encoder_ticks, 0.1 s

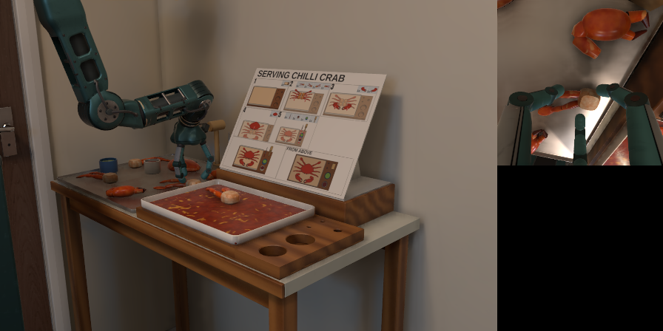R joints -6 9 91 40 -96 98, 427 109 43, 0 0 -100, 6 -100 0, 59, tips 0 -38 153, 33 19 153, -32 19 153. Torso joints 811. Base. Camera -135 -1235 434, 47 85 -25, 87 -49 -2
1977,2153,3078,2506,961,3168,59,0,-38,153,33,19,153,-32,19,153,811,0,0,2048

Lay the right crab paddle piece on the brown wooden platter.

1979,2152,3042,2506,990,3141,59,0,-38,153,33,19,153,-32,19,153,811,0,0,2048
